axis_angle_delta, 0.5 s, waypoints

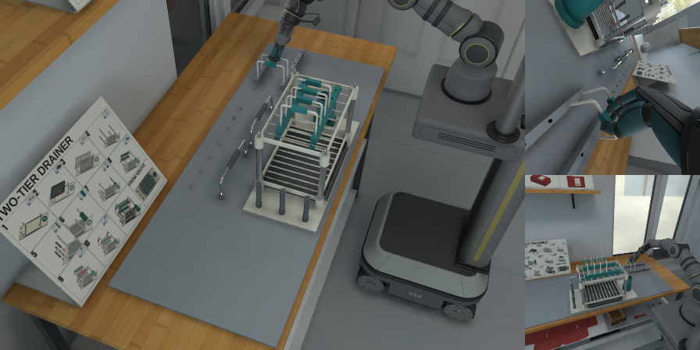R 655 56 101, 34 -1 -94, 1 100 0, 7, tips 13 29 105, 20 49 106, 6 49 105. Base. Camera 159 1435 1141, 25 -63 -74, -93 -36 0

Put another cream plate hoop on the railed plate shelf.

position: -1.3 0.1 6.5; gripper: 0.0; thumb: 0.1 1.2 -0.4; index: -0.1 -0.5 -0.2; middle: 0.0 -0.6 -0.3
base: 0.0 0.0 0.0
